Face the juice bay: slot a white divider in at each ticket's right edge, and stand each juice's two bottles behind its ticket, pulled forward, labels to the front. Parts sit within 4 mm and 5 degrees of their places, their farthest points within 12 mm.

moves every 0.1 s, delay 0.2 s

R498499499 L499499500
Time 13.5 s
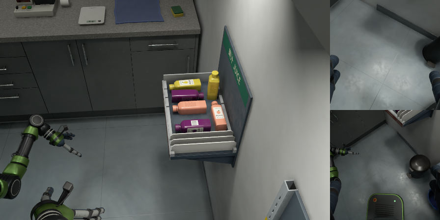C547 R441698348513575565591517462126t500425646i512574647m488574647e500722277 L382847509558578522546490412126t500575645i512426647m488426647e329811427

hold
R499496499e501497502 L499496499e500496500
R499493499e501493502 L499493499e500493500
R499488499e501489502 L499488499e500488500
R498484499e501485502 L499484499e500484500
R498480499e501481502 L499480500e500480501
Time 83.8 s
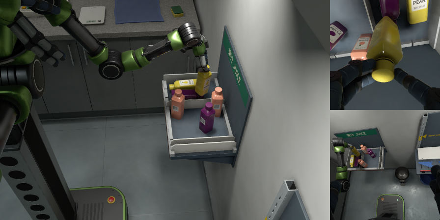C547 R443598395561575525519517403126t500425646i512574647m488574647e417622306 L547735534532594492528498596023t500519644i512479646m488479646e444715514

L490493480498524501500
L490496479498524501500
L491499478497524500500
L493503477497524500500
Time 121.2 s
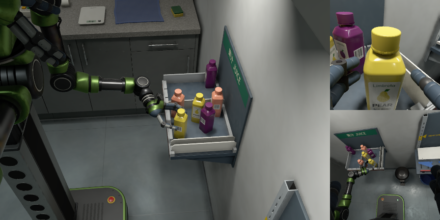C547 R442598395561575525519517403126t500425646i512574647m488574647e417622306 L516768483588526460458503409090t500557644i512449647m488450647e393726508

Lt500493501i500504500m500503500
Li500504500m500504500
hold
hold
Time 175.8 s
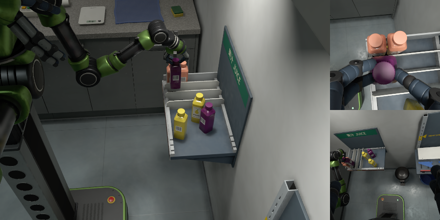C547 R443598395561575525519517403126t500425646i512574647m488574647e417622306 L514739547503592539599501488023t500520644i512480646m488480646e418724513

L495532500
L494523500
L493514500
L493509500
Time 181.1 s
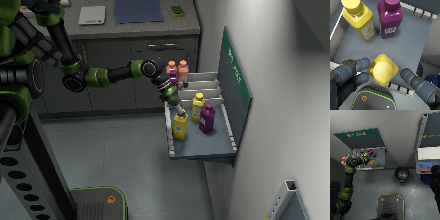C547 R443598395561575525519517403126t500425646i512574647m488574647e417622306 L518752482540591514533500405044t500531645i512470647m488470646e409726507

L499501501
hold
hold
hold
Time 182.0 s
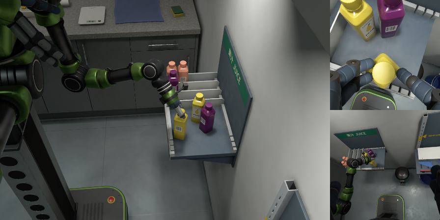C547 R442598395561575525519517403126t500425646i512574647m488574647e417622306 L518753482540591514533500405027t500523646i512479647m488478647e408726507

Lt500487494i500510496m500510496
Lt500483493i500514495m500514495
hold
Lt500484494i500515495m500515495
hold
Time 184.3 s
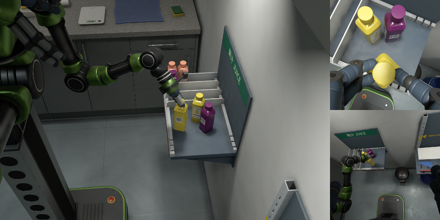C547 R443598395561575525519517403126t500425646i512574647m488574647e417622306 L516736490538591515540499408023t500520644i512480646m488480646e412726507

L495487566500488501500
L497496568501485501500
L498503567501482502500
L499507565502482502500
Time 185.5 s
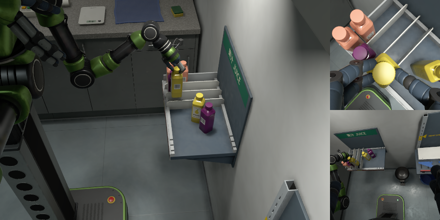C547 R443598395561575525519517403126t500425646i512574647m488574647e417622306 L515736531528592528568501427023t500520644i512480646m488480646e413725512

hold
hold
L499500501
hold
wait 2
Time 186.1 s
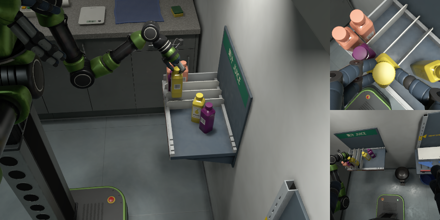C547 R443598395561575525519517403126t500425646i512574647m488574647e417622306 L515736531528592528568501427023t500520644i512480646m488480646e413725512

L498510500
L497523500
L496534500
L496537500
L495531500
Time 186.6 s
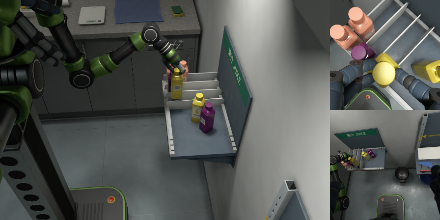C547 R443598395561575525519517403126t500425646i512574647m488574647e417622306 L515741531528592528568501427023t500520644i512480646m488480646e410726512

L494523500
L493514500
L493509500
hold
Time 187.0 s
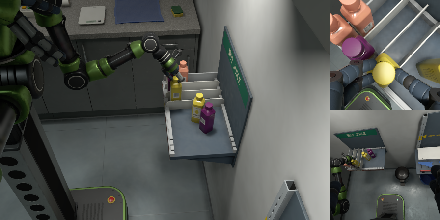C547 R442598395561575525519517403126t500425646i512574647m488574647e417622306 L514751531528592528568501427023t500520644i512480646m488480646e405726511

L496501501
hold
hold
hold
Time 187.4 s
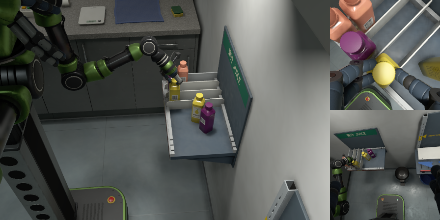C547 R443598395561575525519517403126t500425646i512574647m488574647e417622306 L512753531528592528568501427023t500520644i512480646m488480646e404726510

Lt500512500i500492500m500492500
Lt500511500
Lt500511499i500493499m500493499
L499501501t500507500i500491500m500492500
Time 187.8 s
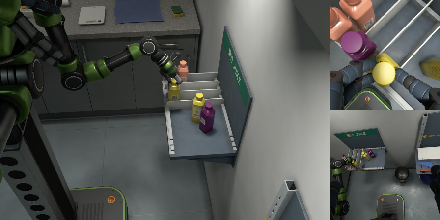C547 R443598395561575525519517403126t500425646i512574647m488574647e417622306 L512753531528592528568501427029t500524644i512478646m488478646e404726510

L499501501t500501501i500496500m500496500
Li500498501m500498501
hold
Lt500499501m500501501
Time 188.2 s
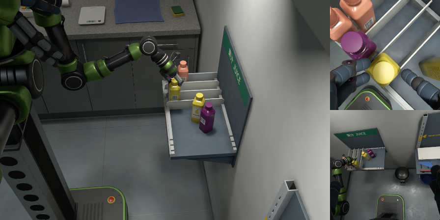C547 R442598395561575525519517403126t500425646i512574647m488574647e417622306 L513753531528592528568501427045t500532644i512470646m488470646e404726510

hold
hold
hold
hold
L499487501
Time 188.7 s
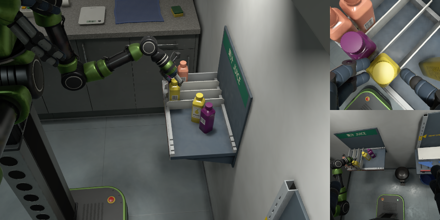C547 R442598395561575525519517403126t500425646i512574647m488574647e417622306 L512753531528592528568501427043t500531646i512470647m488470647e404726510

L500474500500499500500
L507466493504495497500
L515467484507490494500
L525473472509488493500
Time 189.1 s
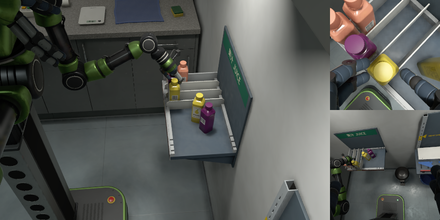C547 R443598395561575525519517403126t500425646i512574647m488574647e417622306 L513747530528591529569501428043t500531646i512470647m488471647e406726511

L533480463508488492500
L538488457505488494500
L541496456502487496500
L543504460497486499500
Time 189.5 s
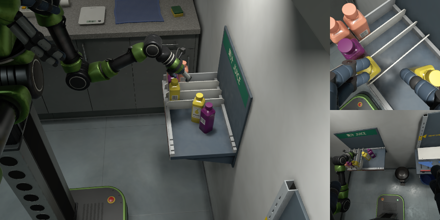C547 R442598395561575525519517403126t500425646i512574647m488574647e417622306 L523740520530586542579502438043t500531646i512470647m488471647e413725509

L542511466493486502500
L533517476491488503500
L522519486491490504500
L510515494
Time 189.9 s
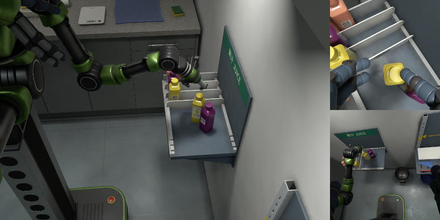C547 R443598395561575525519517403126t500425646i512574647m488574647e417622306 L537742508522588542588500452043t500531646i512470647m488471647e428722505

hold
hold
hold
hold
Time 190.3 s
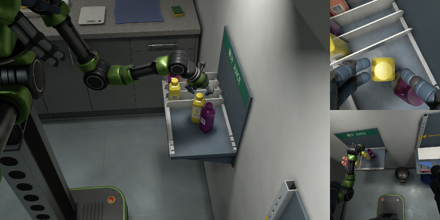C547 R442598395561575525519517403126t500425646i512574647m488574647e417622306 L540746506518591538590500456043t500531646i512470647m488471647e432720504

hold
L500510502
L499518502
L499521502
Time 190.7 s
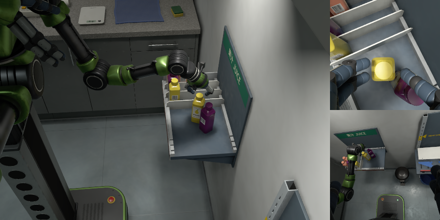C547 R443598395561575525519517403126t500425646i512574647m488574647e417622306 L540747506518591538590500456043t500531646i512470647m488471647e432720504

L498517501
L499510501
hold
L499501501
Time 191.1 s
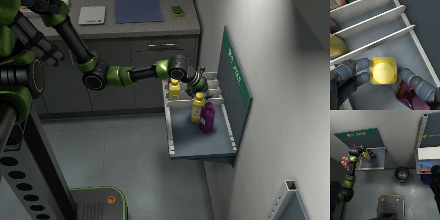C547 R442598395561575525519517403126t500425646i512574647m488574647e417622306 L540753506518591538590500456043t500531646i512470647m488471647e430721505

hold
hold
Lt500492500i500509500m500509500
Lt500488500i500512500m500512500
Lt500488500i500512500m500512500
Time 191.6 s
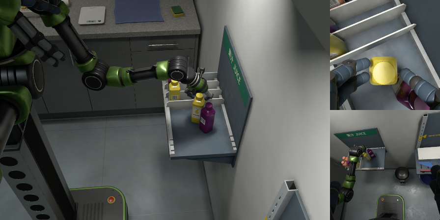C547 R443598395561575525519517403126t500425646i512574647m488574647e417622306 L540754506518591538590500456041t500530646i512472647m488472647e430721505

Lt500497499i500503499m500503499
Lt500493497i500505498m500506498
Lt500486493i500510495m500511495
Lt500482493i500513495m500514495
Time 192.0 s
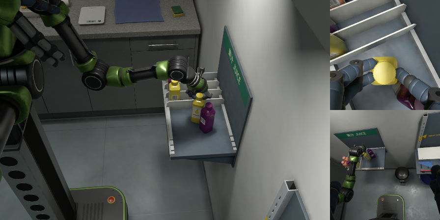C547 R442598395561575525519517403126t500425646i512574647m488574647e417622306 L540754506518591538590500456026t500522645i512479647m488479647e430721505

Lm500514495
Lt500483494i500514496m500515495
hold
hold
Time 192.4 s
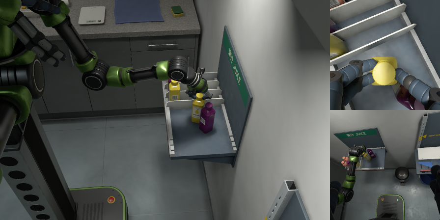C547 R443598395561575525519517403126t500425646i512574647m488574647e417622306 L540754506518591538590500456023t500520644i512480646m488480646e430721505

hold
L499492501
L498485501500502500500
L496477504500507499500
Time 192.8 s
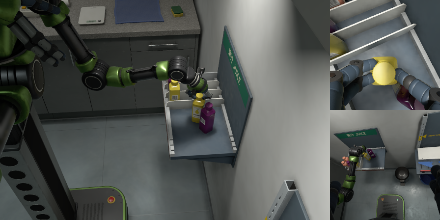C547 R443598395561575525519517403126t500425646i512574647m488574647e417622306 L540754506518591538590500456023t500520644i512480646m488480646e430721505

L493473508501513499500
L490470513501519499500
L489468516501522500500
L490468519501524500500
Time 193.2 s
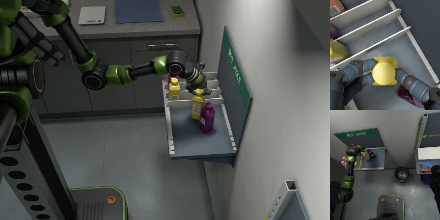C547 R443598395561575525519517403126t500425646i512574647m488574647e417622306 L539746508523590536584500446023t500520644i512480646m488480646e429722506

L492469521501524500500
L497473523501524500500
L501478526501524500500
L505484528501524501500
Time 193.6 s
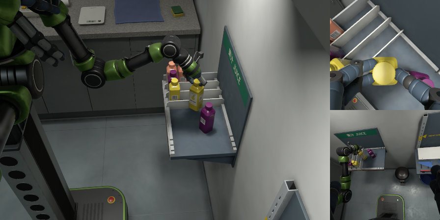C547 R442598395561575525519517403126t500425646i512574647m488574647e417622306 L537735515534590528564501423023t500520644i512480646m488480646e428722510

L506491530501524501500
L502496530501524501500
L495499528500524502500
L486500525499524502500
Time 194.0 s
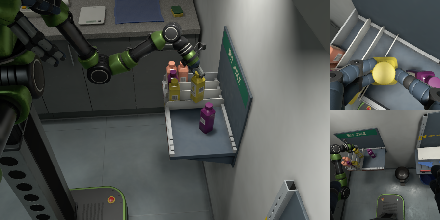C547 R443598395561575525519517403126t500425646i512574647m488574647e417622306 L539733523539590521543502410023t500520644i512480646m488480646e433720515

L479501522499524502500
L475502518499524502500
L474504514499523502500
L479506510499520502500
